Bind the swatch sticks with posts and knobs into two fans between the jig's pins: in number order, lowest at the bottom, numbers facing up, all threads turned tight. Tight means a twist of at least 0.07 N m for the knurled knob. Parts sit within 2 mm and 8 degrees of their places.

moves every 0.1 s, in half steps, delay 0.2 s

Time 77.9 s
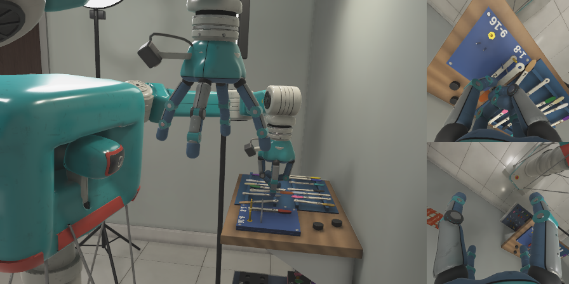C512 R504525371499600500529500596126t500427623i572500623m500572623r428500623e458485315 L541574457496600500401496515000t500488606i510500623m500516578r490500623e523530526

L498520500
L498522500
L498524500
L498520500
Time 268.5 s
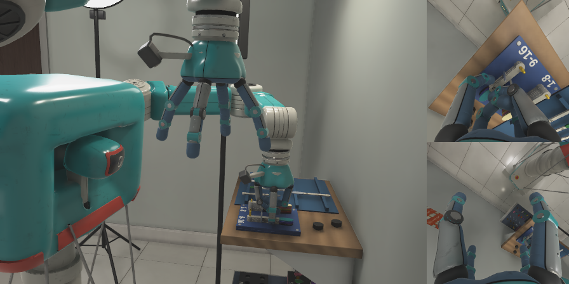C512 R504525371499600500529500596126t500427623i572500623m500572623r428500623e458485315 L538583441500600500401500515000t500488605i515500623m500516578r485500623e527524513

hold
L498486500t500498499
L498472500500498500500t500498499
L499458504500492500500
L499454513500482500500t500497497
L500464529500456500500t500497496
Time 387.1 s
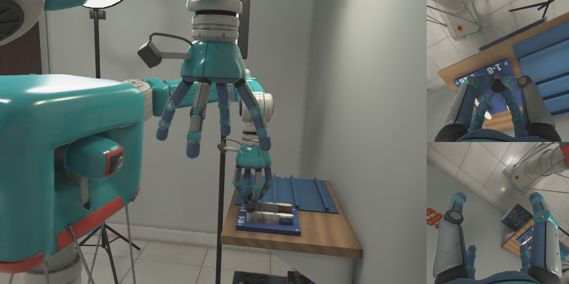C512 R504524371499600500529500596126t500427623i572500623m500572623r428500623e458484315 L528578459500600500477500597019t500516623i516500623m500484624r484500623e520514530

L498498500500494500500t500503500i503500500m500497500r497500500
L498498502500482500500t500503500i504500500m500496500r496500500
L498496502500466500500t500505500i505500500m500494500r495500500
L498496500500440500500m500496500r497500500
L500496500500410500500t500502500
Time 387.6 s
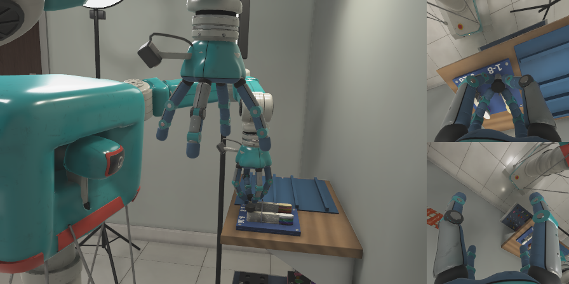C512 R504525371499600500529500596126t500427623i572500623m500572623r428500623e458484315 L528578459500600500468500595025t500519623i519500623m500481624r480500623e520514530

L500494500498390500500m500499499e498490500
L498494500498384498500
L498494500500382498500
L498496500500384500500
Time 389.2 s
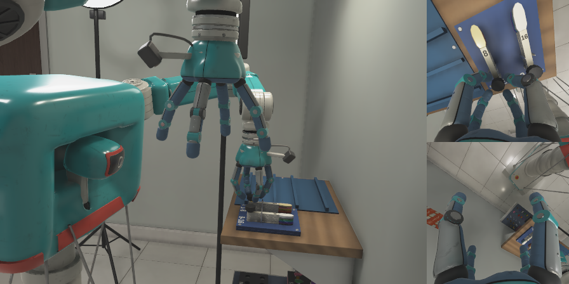C512 R504524371499600500529500596126t500427623i572500623m500572623r428500623e458484315 L528577459500600500545500411032t500522623i522500624m500477623r478500623e520510529

L498498500500384500500
L498498500500382500500e500492498
L498498500500382500500
L498496500498384500500
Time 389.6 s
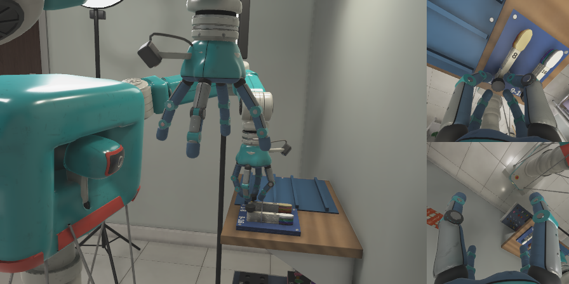C512 R504525371499600500529500596126t500427623i572500623m500572623r428500623e458484315 L528577459500600500597500477032t500522623i522500624m500477623r478500623e519509529

L498498500498384500500
L500500500500382500500e500490498
L500500500500382500500
L498498500500384500500
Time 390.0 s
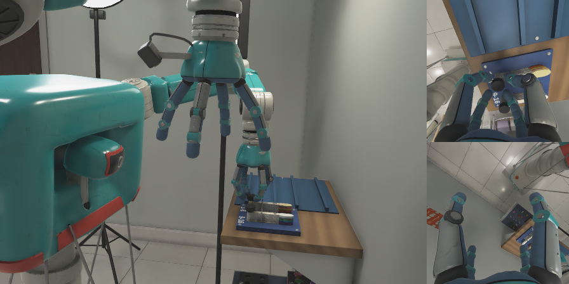C512 R504524371499600500529500596126t500427623i572500623m500572623r428500623e458484315 L528577459500600500581500559032t500522623i522500624m500477623r478500623e519507529

L498498500500410500500
L498498500500454500500
hold
hold
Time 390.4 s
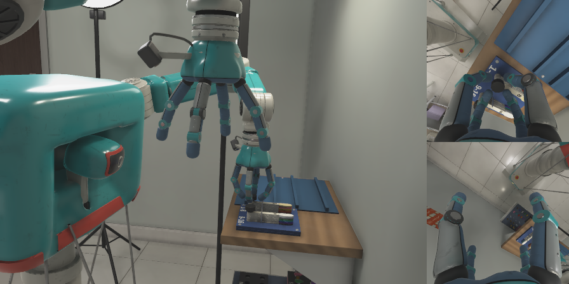C512 R504525371499600500529500596126t500427623i572500623m500572623r428500623e458484315 L528577459500600500521500598032t500522623i522500624m500477623r478500623e519507529

Lt500495499i495500499m500504500r504500500
Lt500494499i494500499
Lt500495500i494500500m500505500r505500500
Lt500496500i495500500m500505500r505500500
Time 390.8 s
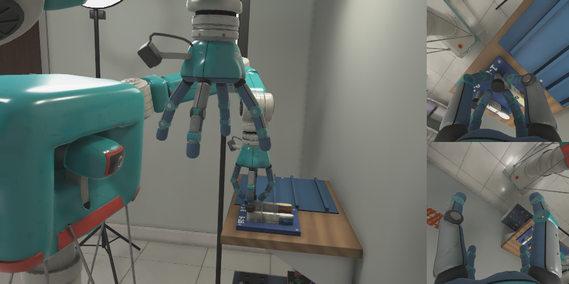C512 R504525371499600500529500596126t500427623i572500623m500572623r428500623e458484315 L528577459500600500519500598028t500520623i521500623m500479623r479500623e519507529

Lt500496500i495500500m500505500r505500500
Lt500501500i499500500m500505500r501500500
Lt500498499i495500498m500504498r504500498
Lt500494497i490500495m500509495r510500495
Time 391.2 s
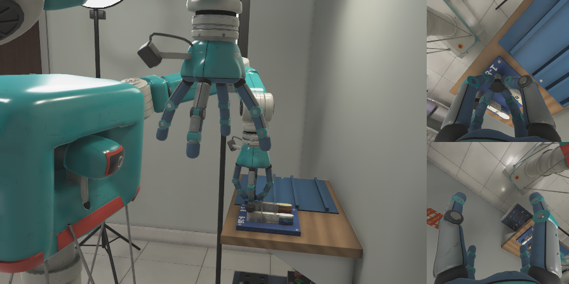C512 R504525371499600500529500596126t500427623i572500623m500572623r428500623e458484315 L528577459500600500519500598020t500516623i516500624m500483624r483500624e519507529

L498498500500504498500t500492497i489500495m500509495r511500495
L498496500500524498500t500493497
L498496500500548500500i490500495
L500498500500578500500
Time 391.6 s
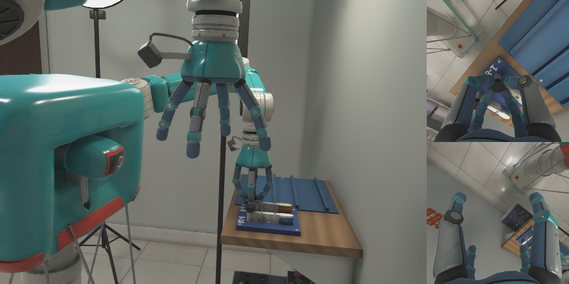C512 R504525371499600500529500596126t500427623i572500623m500572623r428500623e458484315 L528577459500600500522500597018t500516623i515500623m500484623r484500623e519507529

L500498500500604500500e500500500
L498498500502616500500
L498498500502616500500
L498498498502616500500
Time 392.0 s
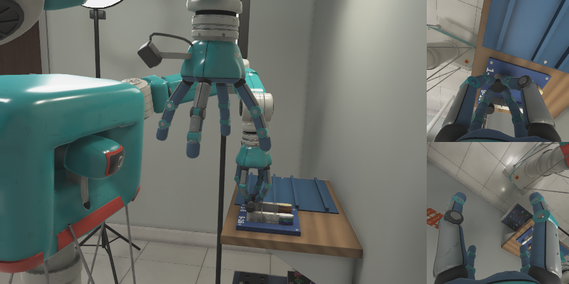C512 R504524371499600500529500596126t500427623i572500623m500572623r428500623e458484315 L528577459500600500576500565018t500515623i515500623m500484623r484500623e519507529

L498498500500618500500
L498498500500618500500e499502504
L498498500502618500500
L498496500502618500500
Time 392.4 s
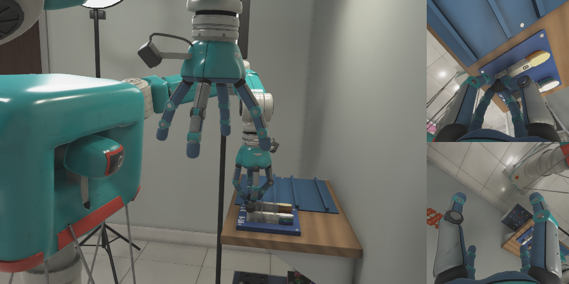C512 R504525371499600500529500596126t500427623i572500623m500572623r428500623e458484315 L528578459500600500599500484018t500515623i515500623m500484623r484500623e520509529

L498498500500616500500
L498498500500616500500
L498496500502616500500e500502502
L498498500502618500500
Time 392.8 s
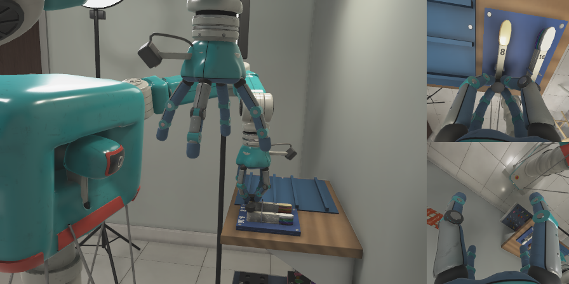C512 R504525371499600500529500596126t500427623i572500623m500572623r428500623e458484315 L528578459500600500552500414018t500515623i515500623m500484623r484500623e520511530

L498498500502618500500
L498496502500618500500e500502498
L498498502500616502500
L498498500502616500500
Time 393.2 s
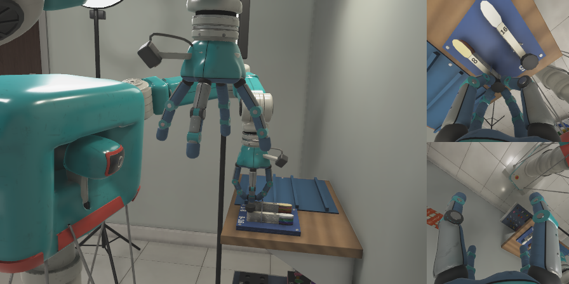C512 R504525371499600500529500596126t500427623i572500623m500572623r428500623e458484315 L528578459500600500468500405018t500515623i515500623m500484623r484500623e520511530

L498498500502616500500
L498496500500618500500e500504500
L500496500500618500500
L498498500502618500500
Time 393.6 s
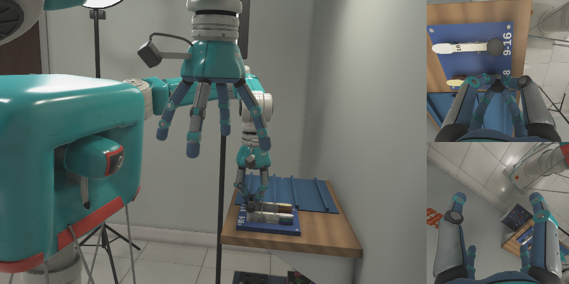C512 R504525371499600500529500596126t500427623i572500623m500572623r428500623e458484315 L528578459500600500407500463018t500515623i515500623m500484623r484500623e520512530

L498498500502616500500i491501496r510501495e500502502
L498496500500616500500
L500496500500618500500i491501496r510501495
L500498500502618500500i490501496r510501496
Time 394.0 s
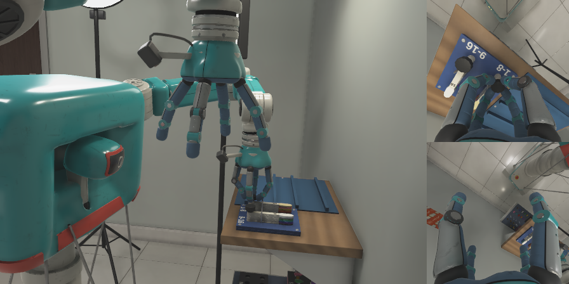C512 R504525371499600500529500596126t500427623i572500623m500572623r428500623e458484315 L528578459500600500412500547018t500515623i515500623m500484623r484500623e520513530

L498498500502610500500i490501496r510501496e501498496
L498496500500570500500i490501496r510501496
Li490501495r510501495
L498498500500504500500i490501495r510501495
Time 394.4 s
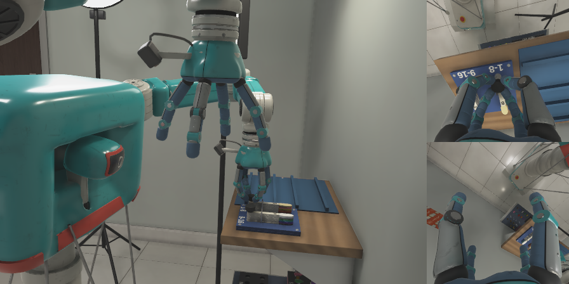C512 R504524371499600500529500596126t500427623i572500623m500572623r428500623e458484315 L528578459500600500474500596018t500515623i515500623m500484623r484500623e520513530

Li490501495r510501495
Lt500495497i493501496m500506497r507501496
Lt500498499i498500499m500502499r503500499
L500496500500498500500t500501500i501500500m500499500r499500500
L498496500500496500500t500502500i502500500m500498500r498500500
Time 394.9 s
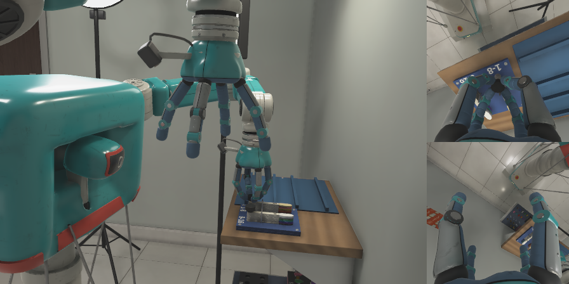C512 R504525371499600500529500596126t500427623i572500623m500572623r428500623e458484315 L528578459500600500478500598019t500515623i515500623m500484623r484500623e520514530

L498496500500490500500t500504500i503500500m500497500r497500500
L498496500500474500500t500504500i504500500m500496500r496500500
L498496500500454500500t500504500i505500500r496500500
L498496500500424498500t500503500
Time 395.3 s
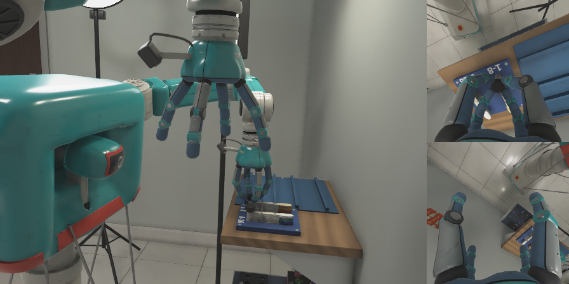C512 R504525371499600500529500596126t500427623i572500623m500572623r428500623e458484315 L528577459500600500472500596024t500519623i518500623m500481623r481500623e520513530

L500496500500398498500
L500496500498386500500m500499500
L498496500498384500500e498494502
L498496502498382500500
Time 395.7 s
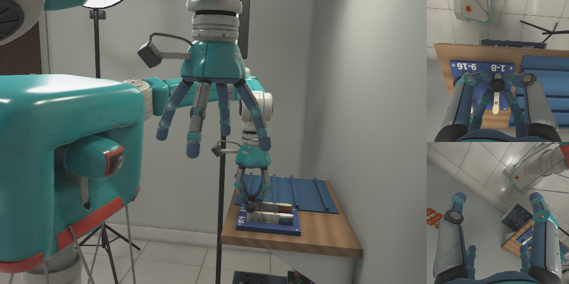C512 R504525371499600500529500596126t500427623i572500623m500572623r428500623e458484315 L528577459500600500422500562030t500522623i522500623m500478623r478500623e520513530

L498496500500384500500
L498498500500384500500e500490498
L498496500500384498500
L498496500500382498500
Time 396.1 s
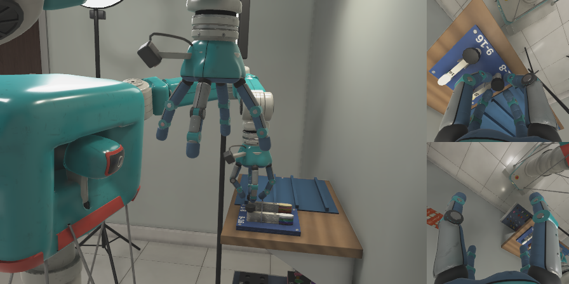C512 R504525371499600500529500596126t500427623i572500623m500572623r428500623e458484315 L528577459500600500402500481031t500522623i522500623m500478623r478500623e520512530

L498498500498382500500
L498498500498384500500
L498498500498384500500e498492500
L498496500500384498500
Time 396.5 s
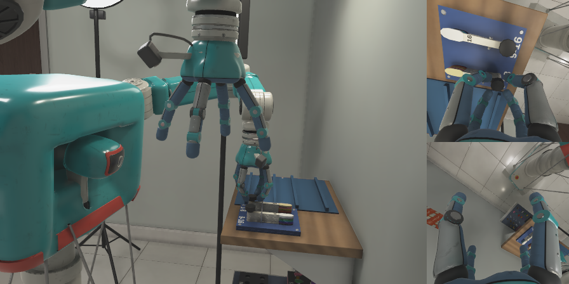C512 R504525371499600500529500596126t500427623i572500623m500572623r428500623e458484315 L528577459500600500452500412031t500522623i522500623m500478623r478500623e520511530

L498496500500382498500
L498498500500382500500
L500498500498384500500e499492496
L500498500498384500500
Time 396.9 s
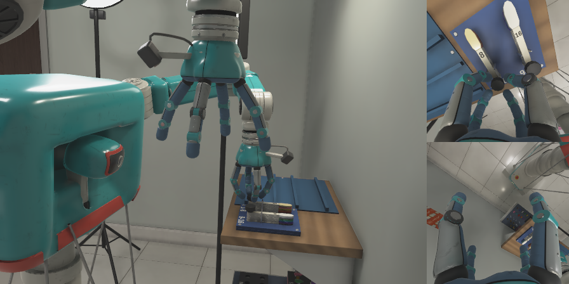C512 R504525371499600500529500596126t500427623i572500623m500572623r428500623e458484315 L528577459500600500536500407031t500522623i522500623m500478623r478500623e520510529

L498496500500384500500
L498496500500382500500
L498498500500384498500
L498498500498384498500e498490498
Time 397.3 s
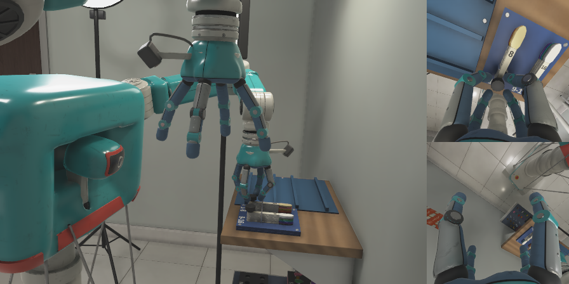C512 R504525371499600500529500596126t500427623i572500623m500572623r428500623e458484315 L528577459500600500594500467031t500522623i522500623m500478623r478500623e520509529

L498498500498382500500
L498498500498382500500
L498498500500384500500
L498498500500384500500
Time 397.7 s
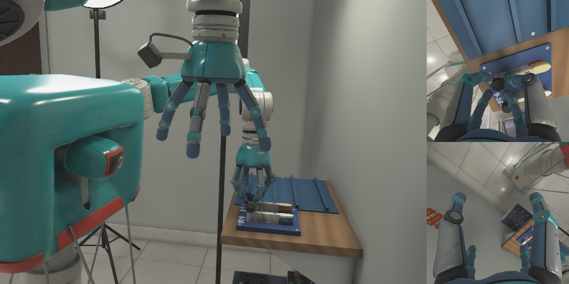C512 R504525371499600500529500596126t500427623i572500623m500572623r428500623e458484315 L528577459500600500586500551031t500522623i522500623m500478623r478500623e519507529

L500498500498392500500e498490500
L500498500498430500500
L498498500500474500500
hold
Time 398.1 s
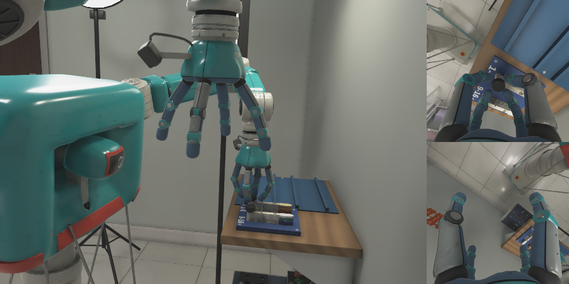C512 R504524371499600500529500596126t500427623i572500623m500572623r428500623e458484315 L528577459500600499524501597031t500522623i522500623m500478623r478500623e519506529

hold
Lt500496500i496500500m500504500r504500500
Lt500495500i495500500m500505500r505500500
Li495500500
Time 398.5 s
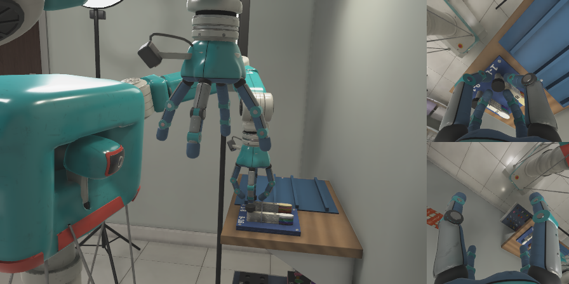C512 R504525371499600500529500596126t500427623i572500623m500572623r428500623e458484315 L528577459500600500519500598030t500522623i522500623m500478623r478500623e519506528

Lt500495500i495500500m500505500r505500500
Lt500495500i495500500m500505500r505500500
Lt500497500i495500500m500505500r505500500
Lt500498499i497500498m500503498r503500498
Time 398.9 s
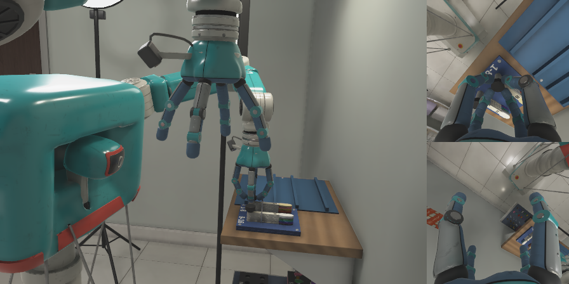C512 R504525371499600500529500596126t500427623i572500623m500572623r428500623e458484315 L528577459500600500519500598020t500516623i517500624m500483624r483500624e519506528

Lt500496497i493500496m500507496r507500496
L498498502500504500500
L498498500500522500500t500496498i494500497m500506497r506500497
L498498500500548500500
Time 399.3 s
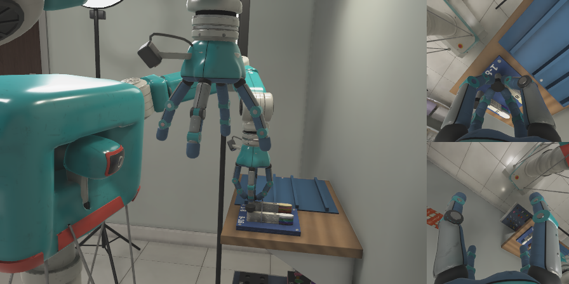C512 R504525371499600500529500596126t500427623i572500623m500572623r428500623e458484315 L528577459500600500520500598019t500516623i516500623m500484623r484500623e519506529

L500498500502578500500
L500498500502598500500
L498498500500608500500
L498498500500612500500e499500504
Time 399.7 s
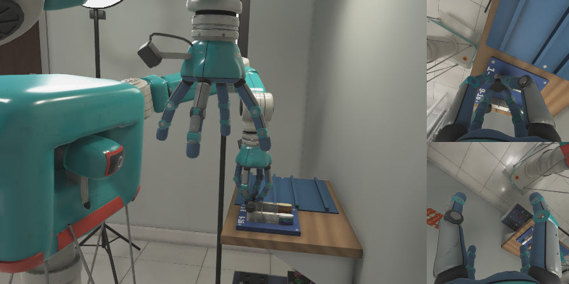C512 R504525371499600500529500596126t500427623i572500623m500572623r428500623e458484315 L528577459500600500567500574019t500516623i516500623m500484623r484500623e519507529

L498498500500612500500
L498498500502612500500
L498498500502612500500
L498498500500612500500
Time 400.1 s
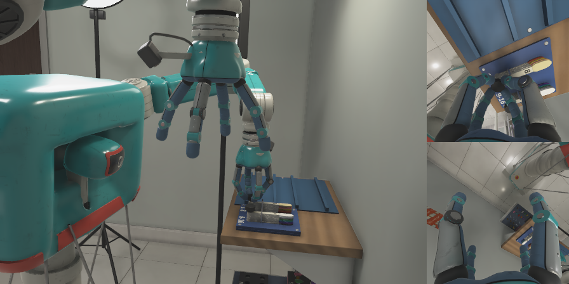C512 R504525371499600500529500596126t500427623i572500623m500572623r428500623e458484315 L528577459500600500600500501019t500516623i516500623m500484623r484500623e520508529

L498498500500612500500e500502500
L498498500500612500500
L498498500500612500500
L498498500500610500500
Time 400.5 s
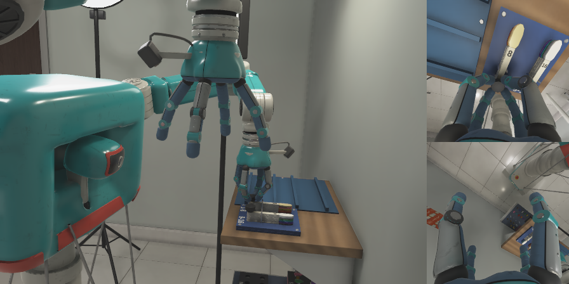C512 R504524371499600500529500596126t500427623i572500623m500572623r428500623e458484315 L528577459500600500568500427019t500516623i516500623m500484623r484500623e520509529

L498498500502610500500
L498498500502612500500e500500502
L498498500500612500500i496501498m500504498r505501498
L498498502500612500500
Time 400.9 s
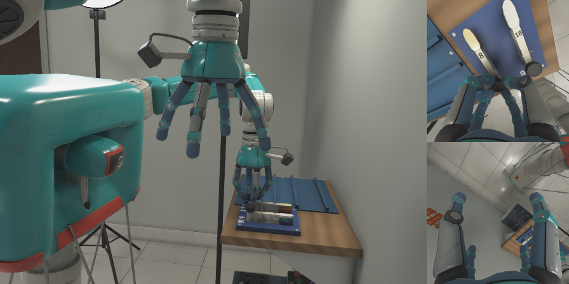C512 R504525371499600500529500596126t500427623i572500623m500572623r428500623e458484315 L528578459500600500492500400019t500516623i516500623m500484623r484500623e520511529

L498498502502612500500i495501498r505501498
L498498500502612500500i495501498r505501498e500502502
L498498500500612500500
L500496500500612500500i495501498m500506498r505501498
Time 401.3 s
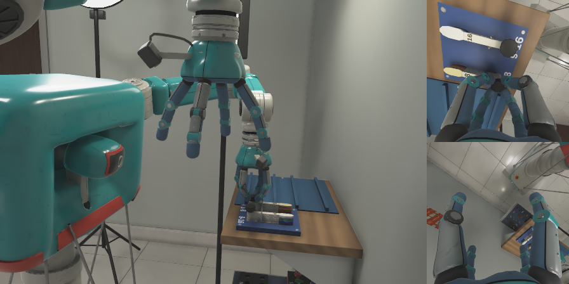C512 R504525371499600500529500596126t500427623i572500623m500572623r428500623e458484315 L528578459500600500421500439019t500516623i516500623m500483623r484500623e520512530

L500496500502610500500i494501498r506501498
L498498500502610500500i494501498r506501498e502504498
L498498500502612500500t500496498r506501498
L498498500500612500500
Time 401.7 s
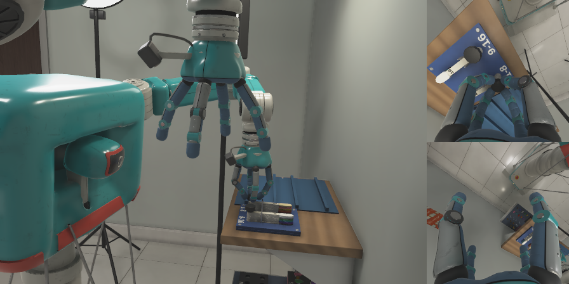C512 R504524371499600500529500596126t500427623i572500623m500572623r428500623e458484315 L528578459500600500401500516019t500516623i516500623m500484623r484500623e520513530

L498498500500612502500e500502500
L498498500502604500500
L498496500502566500500
hold
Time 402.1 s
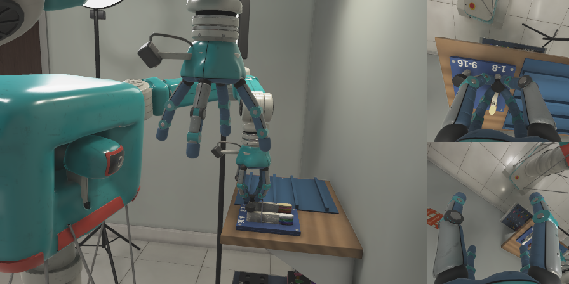C512 R504525371499600500529500596126t500427623i572500623m500572623r428500623e458484315 L528578459500600500444500583019t500516623i516500623m500484623r484500623e520513530

L500498500500504500500
hold
hold
Lt500497499i496501498m500504498r505501498
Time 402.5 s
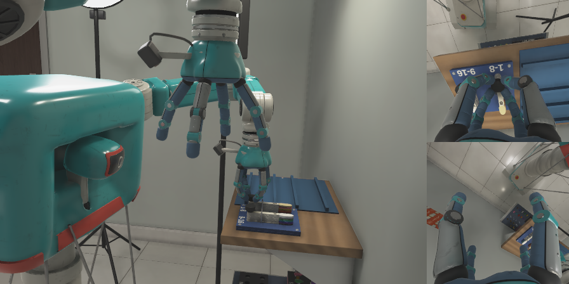C512 R504524371499600500529500596126t500427623i572500623m500572623r428500623e458484315 L528578459500600500453500589019t500516623i516500623m500484623r484500623e520514530

L498498500500498500500t500499499i499500499m500501499r502500499
L498498500500496500500t500501500i501500500m500499500r499500500
L498496500500490500500t500502500i502500500m500498500r498500500
L498496500500474500500t500503500i503500500m500497500r496500500
L498496500500454500500t500504500i504500500m500496500r496500500
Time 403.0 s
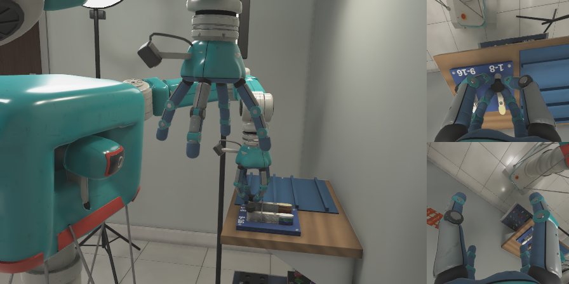C512 R504525371499600500529500596126t500427623i572500623m500572623r428500623e458484315 L528578459500600500451500587021t500517623i517500623m500483623r483500623e520513530

L498496500498426500500i504500500r496500500
L498496500498402498500t500503500m500497500e498492500
L498496500500392498500i502500500
L498494500500388500500
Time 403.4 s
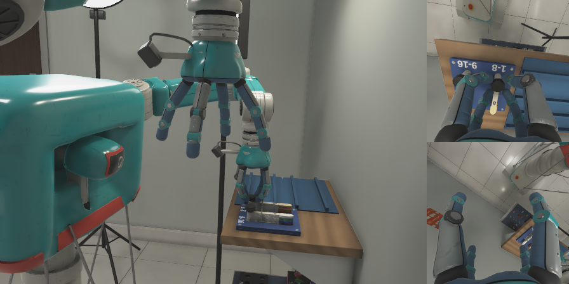C512 R504525371499600500529500596126t500427623i572500623m500572623r428500623e458484315 L528577459500600500419500559029t500521623i521500623m500479623r479500623e520513530

L498496502498388500500
L500496502498390500500e498492500
L498496500500390500500
L498496500500388498500
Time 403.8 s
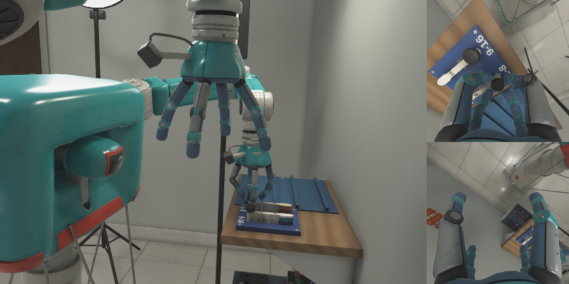C512 R504525371499600500529500596126t500427623i572500623m500572623r428500623e458484315 L528577459500600500402500481031t500522623i522500623m500478623r478500623e520512530

L498498500500388498500
L500498500498388500500e499492496
L498498500498390500500
L498496500498390500500
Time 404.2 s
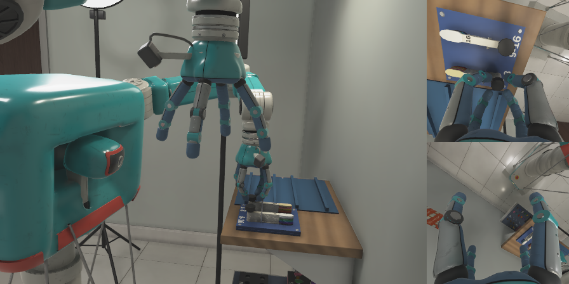C512 R504525371499600500529500596126t500427623i572500623m500572623r428500623e458484315 L528577459500600500448500415031t500522623i522500623m500478623r478500623e520510530

L498496500500388500500
L498498500500388500500
L498498500500388498500e500492498
L498498500500388498500
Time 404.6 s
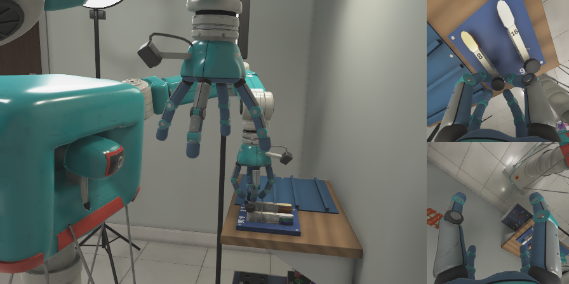C512 R504524371499600500529500596126t500427623i572500623m500572623r428500623e458484315 L528577459500600500528500404031t500522623i522500623m500478623r478500623e520510529

L498496500498388500500
L500498500498390500500
L500498500500388500500e499488496
L498498500500388500500
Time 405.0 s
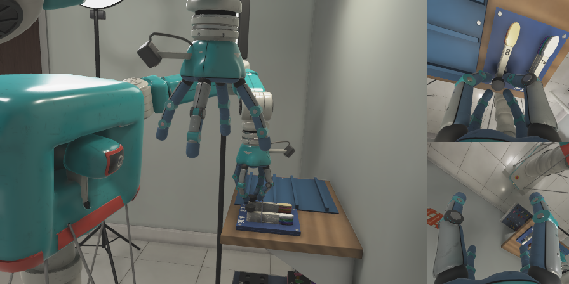C512 R504525371499600500529500596126t500427623i572500623m500572623r428500623e458484315 L528577459500600500590500455031t500522623i522500623m500478623r478500623e519509529

L498496500500390498500
L498498500500390498500
L498498500498388500500
L498498500498388500500
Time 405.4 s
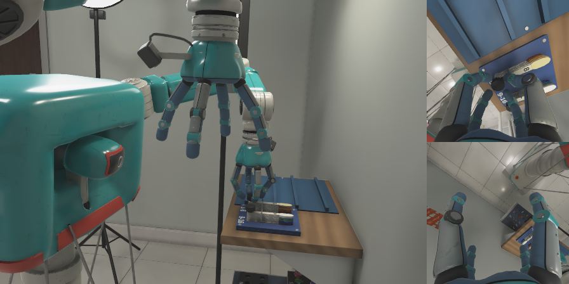C512 R504525371499600500529500596126t500427623i572500623m500572623r428500623e458484315 L528577459500600500594499535031t500522623i522500623m500478623r478500623e519507529

L498498500498388500500e498488498
L498498500500396500500
L498498500500434500500
hold
